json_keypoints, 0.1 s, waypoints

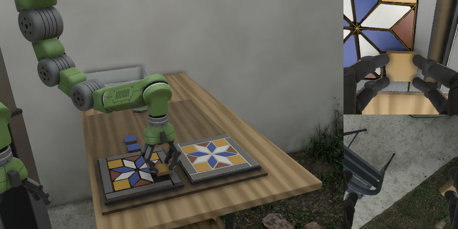R 446 -268 137, 0 0 -100, 0 100 0, 126, tips 18 -74 147, 18 74 147, -18 74 147, -18 -74 147. L 577 148 67, 0 1 -100, 66 75 0, 30, tips 19 23 146, 18 -23 146, -18 -24 146, -18 25 146. Base. Camera 1056 -575 630, -47 78 -41, 87 49 -5
{"right": {"points": [446.1, -268.4, 256.6, 445.9, -341.4, 136.6, 445.9, -195.3, 136.7], "thumb": [18.4, -73.8, 146.7], "index": [18.4, 73.6, 146.7], "middle": [-18.4, 73.6, 146.7], "ring": [-18.4, -73.6, 146.7]}, "left": {"points": [577.8, 146.8, 187.4, 594.1, 166.5, 67.5, 560.8, 128.9, 67.3], "thumb": [18.5, 22.9, 145.6], "index": [18.4, -23.3, 145.9], "middle": [-18.4, -23.7, 146.1], "ring": [-18.4, 25.3, 146.3]}, "base": [0.0, 0.0, 0.000]}

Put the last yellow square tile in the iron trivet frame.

{"right": {"points": [445.7, -267.9, 256.9, 445.7, -340.9, 136.8, 445.7, -194.8, 136.9]}, "left": {"points": [578.5, 134.1, 184.6, 590.5, 147.0, 64.6, 566.5, 120.7, 64.6], "thumb": [18.5, 2.5, 137.1], "index": [18.4, 8.2, 131.4], "middle": [-18.4, 7.8, 131.6], "ring": [-18.4, -8.2, 130.9]}, "base": [0.3, 0.7, 0.000]}
